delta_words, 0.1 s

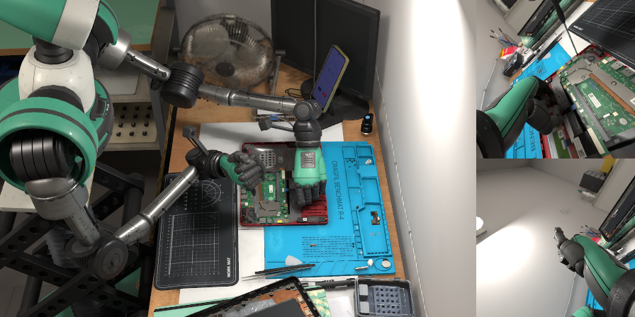R 16 1027 1115, 92 -39 5, -1 -15 -99, 0, tips 54 100 77, 23 46 56, 5 44 53, -12 42 46, -29 40 44. L 86 1236 1175, 0 100 1, 3 -1 100, 1, tips 18 -35 106, 18 -59 108, 7 -44 74, -10 -40 65, -21 -39 59. Base. Camera 1246, -4 68 73, 100 6 0

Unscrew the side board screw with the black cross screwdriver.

R down 3 ccw 1t501500500i500502499m500503500r500502499l500501499 L left 1 down 6 away 1 tipaway 0 open 2i499496502m500500501r500500500l501501499 B500500500
